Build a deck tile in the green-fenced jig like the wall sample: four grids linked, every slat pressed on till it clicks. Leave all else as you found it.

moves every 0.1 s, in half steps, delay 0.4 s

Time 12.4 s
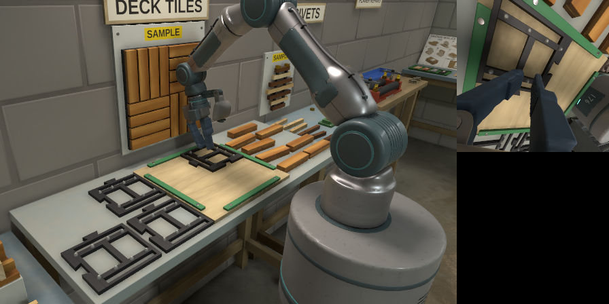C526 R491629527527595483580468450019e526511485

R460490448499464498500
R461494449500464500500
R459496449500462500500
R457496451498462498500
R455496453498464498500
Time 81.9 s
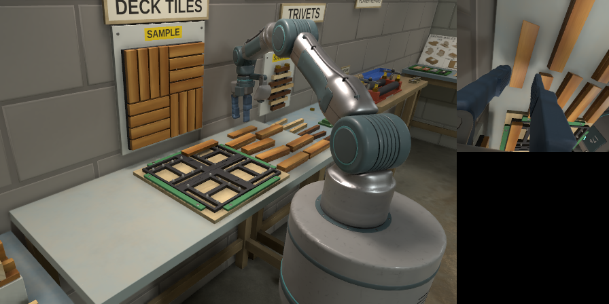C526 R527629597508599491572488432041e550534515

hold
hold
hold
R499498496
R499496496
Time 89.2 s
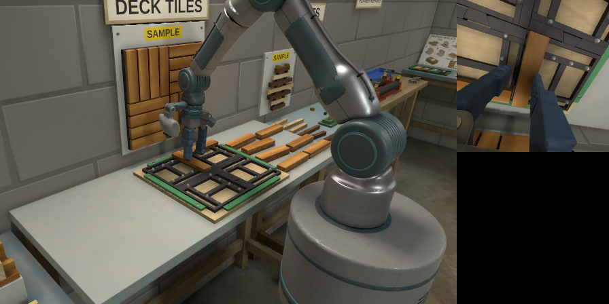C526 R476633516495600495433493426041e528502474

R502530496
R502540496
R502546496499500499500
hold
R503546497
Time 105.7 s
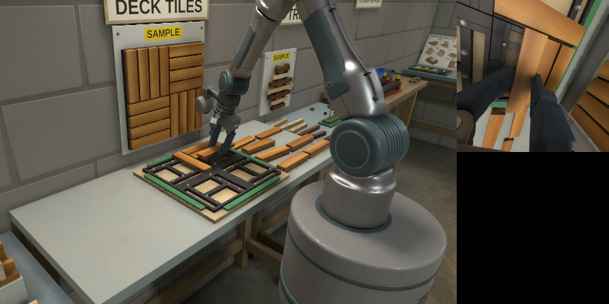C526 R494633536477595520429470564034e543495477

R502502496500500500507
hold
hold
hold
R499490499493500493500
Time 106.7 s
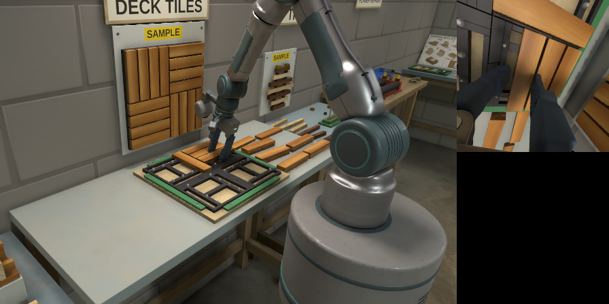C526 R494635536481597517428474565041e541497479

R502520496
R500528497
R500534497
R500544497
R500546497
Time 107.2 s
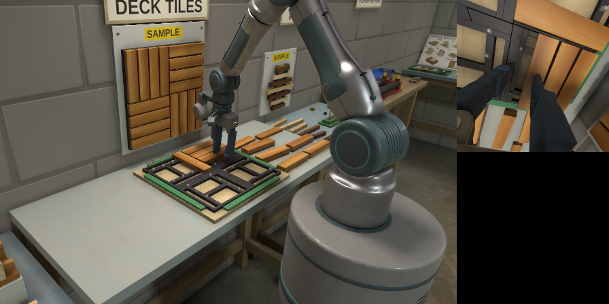C526 R499636532495600504426494567041e539499480

hold
hold
R501510499
R504476502
R524450521501502501500
R547438541505504506500
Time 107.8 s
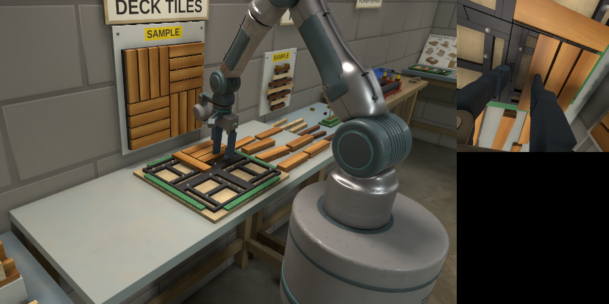C526 R499636532494600505426492567041e538500481

R564454556507506507500
R567474563508506509500
R566488567508504509500
R567494566510504507500
R568500565510506507500
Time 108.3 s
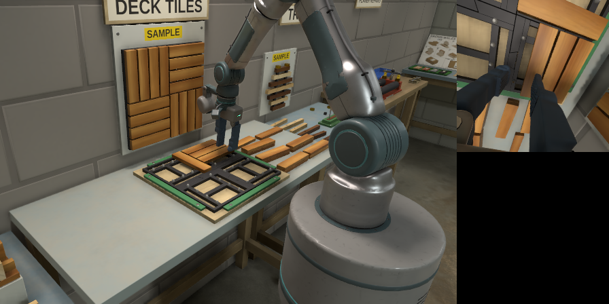C526 R504628537494600506427491568041e545495479

R567506563509506508500
R561514558507506507500
R553522549507504504500
R537526534507502504500
R522526517
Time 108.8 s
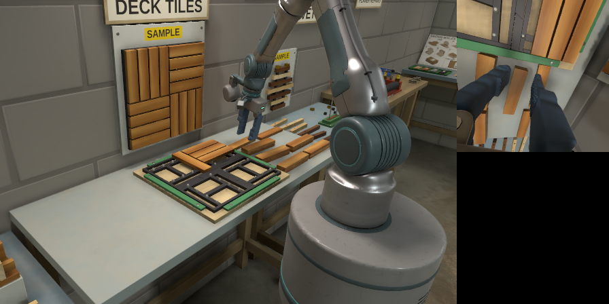C526 R522625555486598514431480570041e556495484

R509514505503502500500
R503502500
hold
hold
R500508497
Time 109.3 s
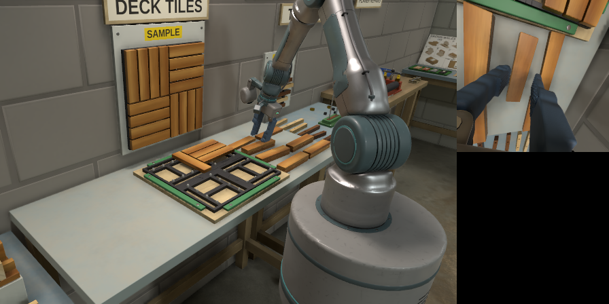C526 R534632567481596519435473571041e563500493

R498520499
R498524499498500499500
R500522497
R501518496
R500514497502500501495
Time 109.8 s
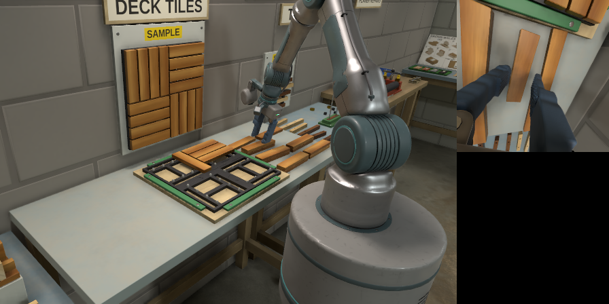C526 R535633568482596520435473571041e562500493

R500506497
R500502497
hold
R501498498500500500493
hold
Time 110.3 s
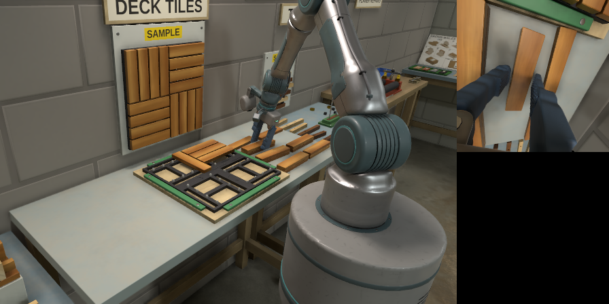C526 R534639568482596519435474571041e561504497

hold
hold
R500494497501500498493
R498478496501500498504
R497458492500498500500
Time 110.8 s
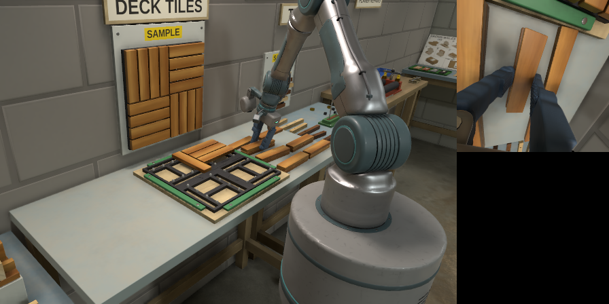C526 R534640568482596519435474571034e561504497

R484442476
R468440458500498500500
R450448442500496500500
R442464430500494500500
R438478422500494500500
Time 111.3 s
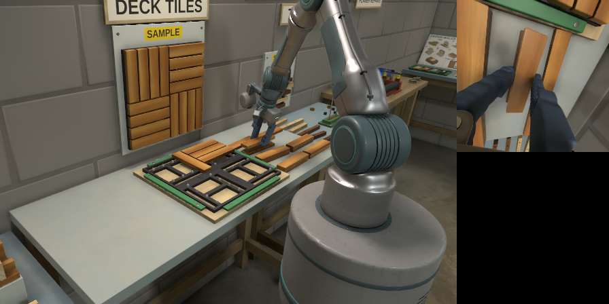C526 R534634567482596519434474571034e562502495

R437486421499496501500
R434494421499494501500
R436502422
R440514427499496501500
R449522435499494501500
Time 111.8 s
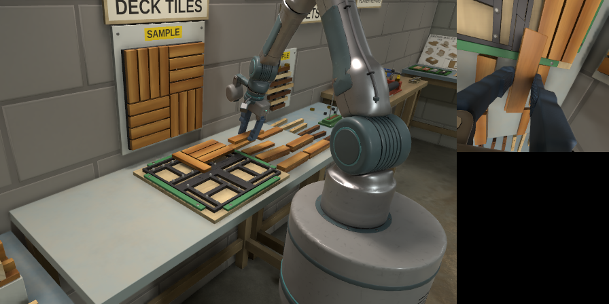C526 R519624550482596519432473568034e557492481

R465528456
R482530476
R495518491
R500504497500500500500
hold
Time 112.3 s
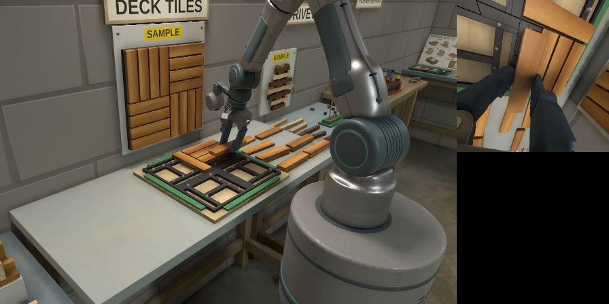C526 R503628531481596518429473565034e549490473

hold
R500506497
R502516496
R502520496
R501516499500500500500
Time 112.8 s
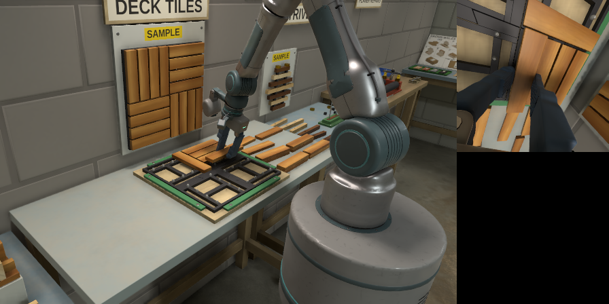C526 R502632529481596518429474565034e546492474

R501510499
R501506499500500500510
R501502499500500500507
hold
hold
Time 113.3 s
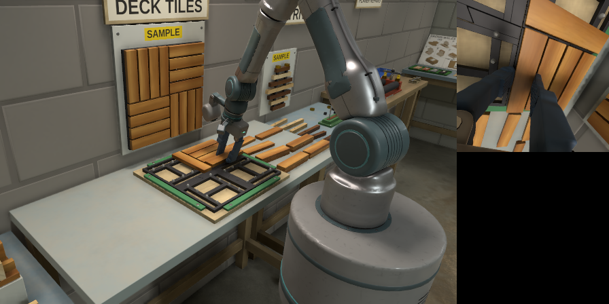C526 R502636529481597517429474565034e544494476

R500500497499500499500
R499490499494500494500
R502480496489500488500
R519482485486500483500
R532492473485500481500
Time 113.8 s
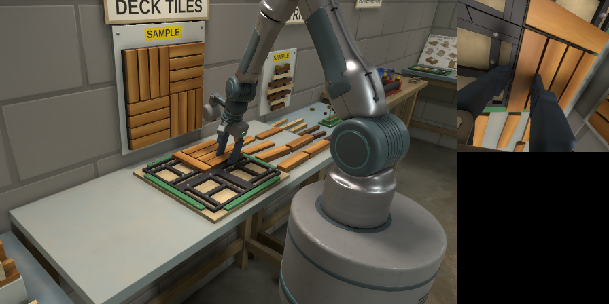C526 R502636529481597517429474565041e544494476

R525502480486500485500
R509508492492500491500
R501520499
R500526497
R500532497
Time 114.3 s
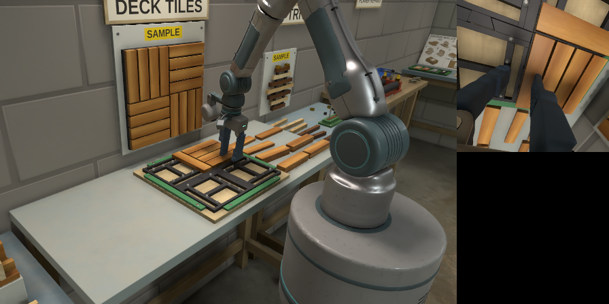C526 R506634526493600506426491567041e544494476

R502542496
R502544496
hold
hold
R501508499
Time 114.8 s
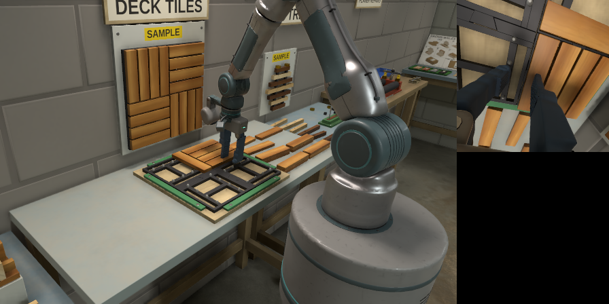C526 R506636526495600505426493567041e542496478

R506474503
R519450526501502501500
R539440549505504506500
R551456567507504507500
R553474577508504509500
R553488579508504509500
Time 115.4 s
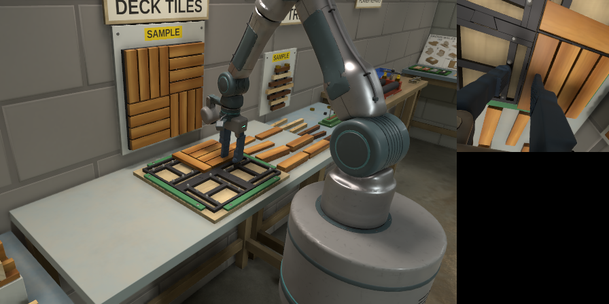C526 R506635526496600504426494567041e543495477

R554494578510504507500
R552502578510506507500
R551508576510506507500
R548514571509504505500
R542520561509504505500
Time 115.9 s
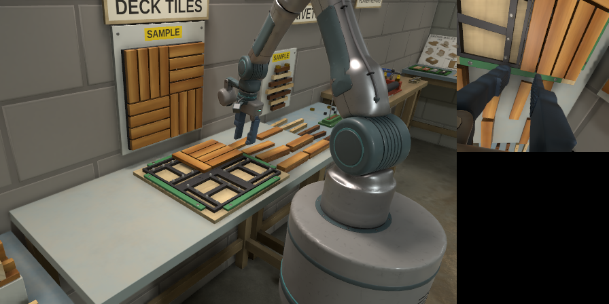C526 R519625544489599510430485569041e554492480

R529526540
R517526520504502501500
R506514505
R501502499
hold
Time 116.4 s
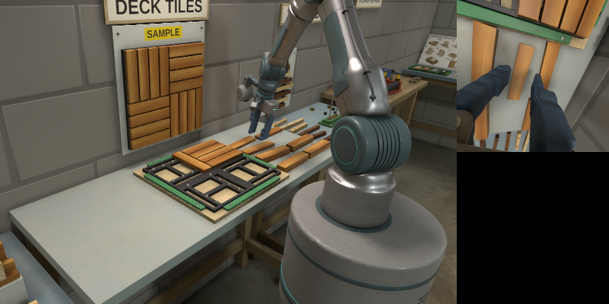C526 R532629565483597518434476571041e562498490

R500498497
R500502497
R500516497
R501530499500500503500
R501538499
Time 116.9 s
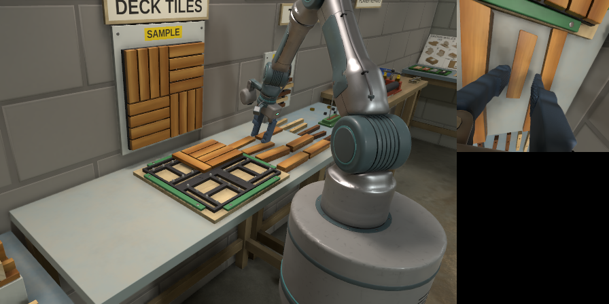C526 R534632568483597519435474571041e562500493

R501538499
R500528497
R500516497501500499495
R500506497
hold
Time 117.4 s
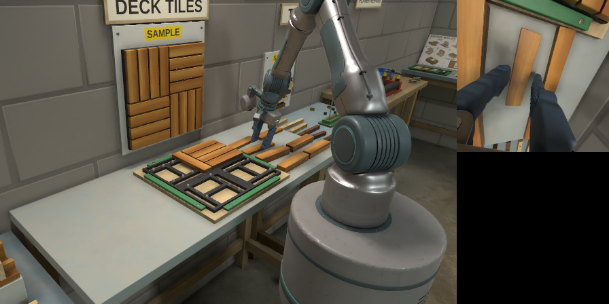C526 R534640568482596519435473571041e562504497

R499502499500500500493
hold
hold
hold
R500490497501500501493
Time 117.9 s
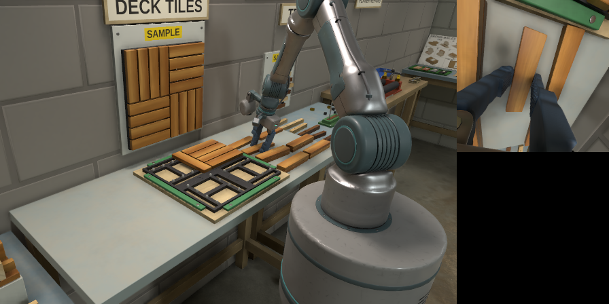C526 R535643568483597519435474571035e561506499

R500470497501500501504
R498446487500494500500
R494430473500486500500
R488436459500476500500
R484454448499468501500
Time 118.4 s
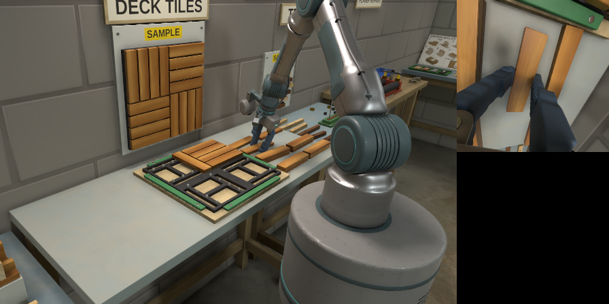C526 R534642568482596520435473571034e561506499

R481470444499464501500
R482476443500462500500
R483480441499462498500
R483484440497464499500
R481488440498464501500
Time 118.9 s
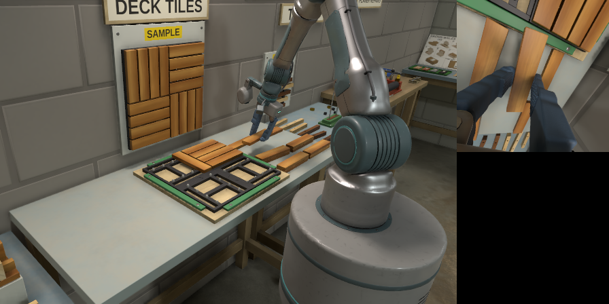C526 R531628559478596516422473556034e563496488

R482490442500464500500
R483490443500464500500
R482492441498464501500
R483494440498462500500
R483494442498462500500
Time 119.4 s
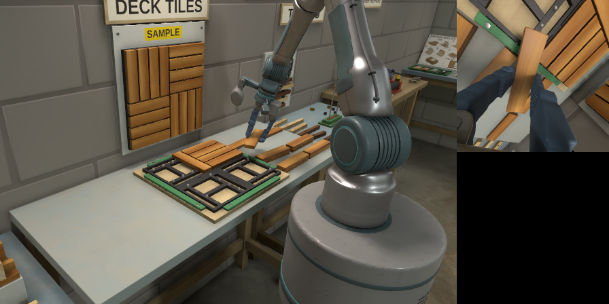C526 R526624544475596508407474526034e562491480

R483496441500464500500
R484496442500464500500
R482498440498464500500
R481500442498464500500
R483502442500464502500
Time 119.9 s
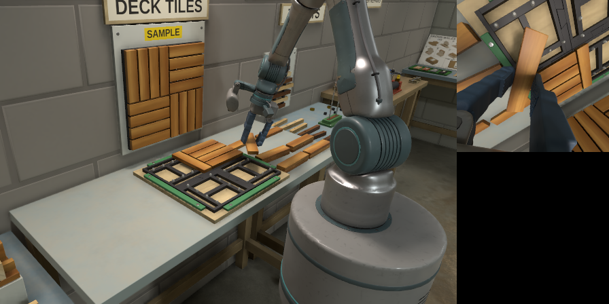C526 R521623528474597498404474492034e561487474

R484502443499464502500
R485504440500464500500
R482508440500462500500
R484512443500464500500
R485516447498466499500
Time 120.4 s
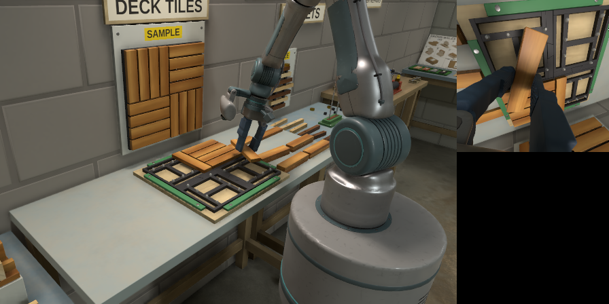C526 R516623513476596489412474460034e558485470

R488522456497472500500
R492528469499482502500
R497522483500490500500
R499508490500496500500
R500498497
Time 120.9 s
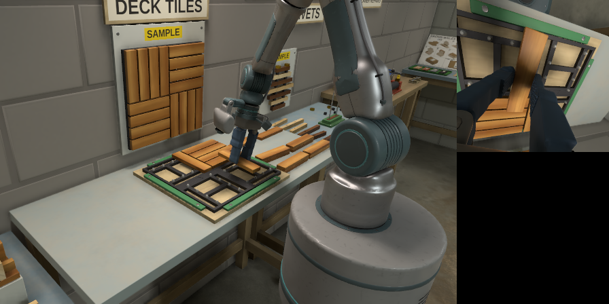C526 R512627498482597482430474433034e554485467

hold
hold
hold
hold
R501498499
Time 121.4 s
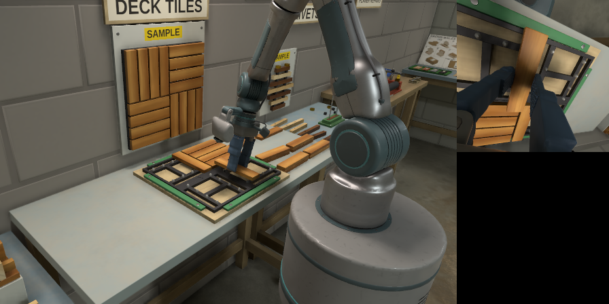C526 R511631495482596480435474429034e550487468

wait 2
R500510500
R500520500
R501520499501500501500
R501516499
R501510499
R500506497500500500510
R500502497500500500507
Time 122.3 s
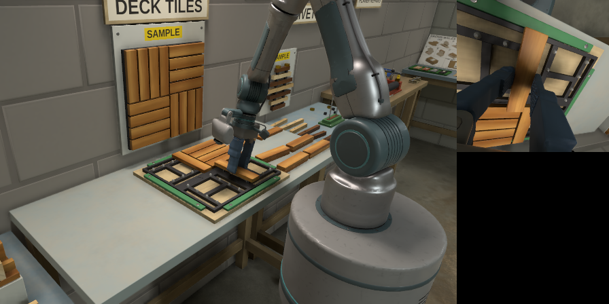C526 R511634495483596480435474429034e549489470

hold
hold
R501496499
R501486499506500494500
R503478500512500489500
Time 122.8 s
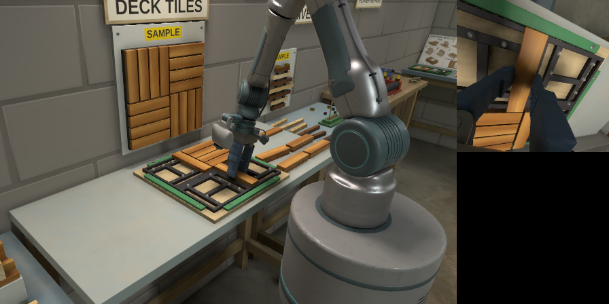C526 R511637495482596481435474429037e547490472

R514484512519500485500
R526494525520500484500
R522502521515500486500
R510510507509500492500
R501518499
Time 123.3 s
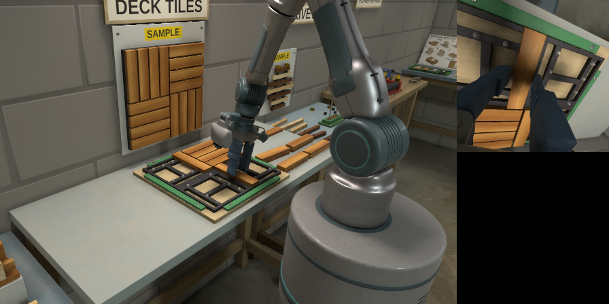C526 R511635495486598485434479428041e548488469

R500524497501500499500
R501530499
R501538499
R501540499
hold
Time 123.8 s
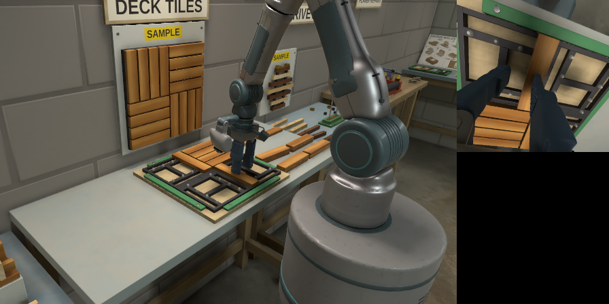C526 R515636499496600496433494426041e546488467

hold
R504500502500498500500
R508464506500492500500
R520448520499480501500
R533452529497468503500
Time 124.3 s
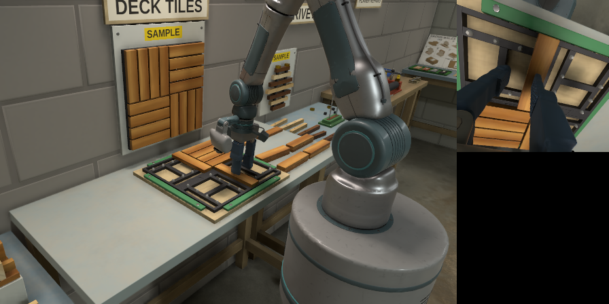C526 R515636499495600496433494426041e546489468

R536468536497464502500
R533480538497464502500
R534486538497464502500
R536488536496464502500
R534492536496462500500
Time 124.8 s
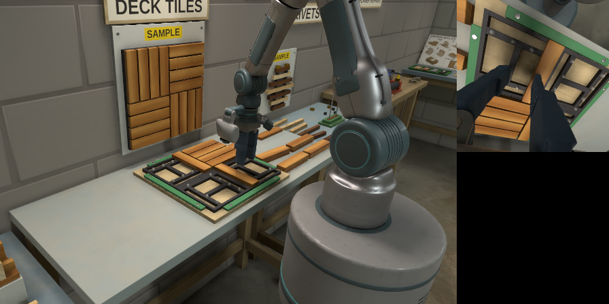C526 R518628504495600494444492418041e552485465

R534494537496462499500
R532494537496464501500
R535496536496464501500
R534498536496464498500
R534498537496464498500
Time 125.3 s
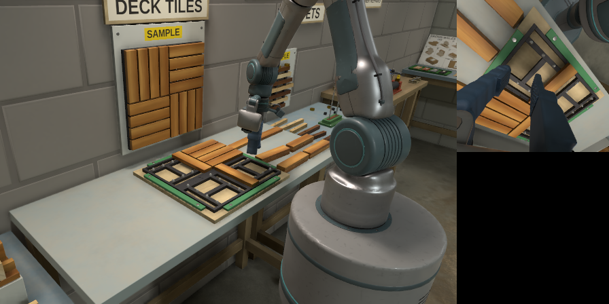C526 R528625514496599488476488404041e557486470

R533500535496464498500
R535502535496462498500
R533504536496462497500
R532504537497464497500
R533506536495464496500
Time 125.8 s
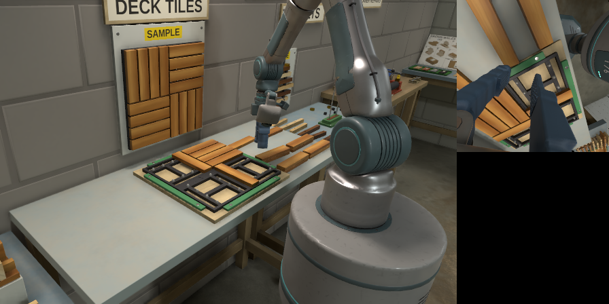C526 R537624525501599483510483402041e560490478

R534510535496464499500
R533514533496466498500
R531518531497468496500
R521524523499476497500
R515524513500484497500
